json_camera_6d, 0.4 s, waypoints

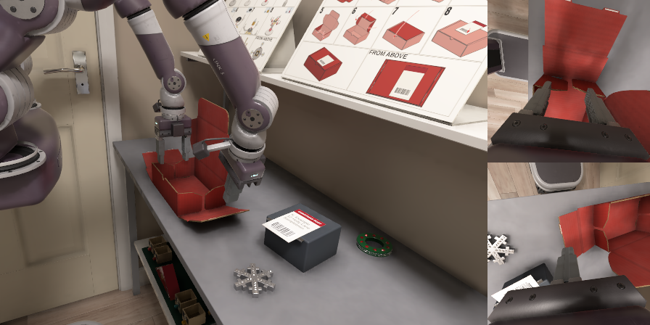R -27 71 739, -23 73 64, -46 -66 59, 0. L -209 -16 1022, -7 92 37, 86 -13 49, 65. Base. Camera 454, 7 -93 -37
{"right": {"position": [-0.027, 0.071, 0.739], "rotation": [-0.861, 0.158, -0.484, -0.456, -0.662, 0.594], "gripper": 0.000}, "left": {"position": [-0.209, -0.016, 1.022], "rotation": [-0.500, -0.357, 0.789, 0.863, -0.130, 0.488], "gripper": 0.065}, "base": [0.000, 0.000, 0.000]}

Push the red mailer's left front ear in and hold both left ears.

{"right": {"position": [-0.022, 0.130, 0.742], "rotation": [-0.859, 0.143, -0.492, -0.451, -0.667, 0.594], "gripper": 0.000}, "left": {"position": [-0.210, -0.009, 1.023], "rotation": [-0.501, -0.354, 0.790, 0.862, -0.127, 0.490], "gripper": 0.065}, "base": [0.000, 0.000, 0.000]}
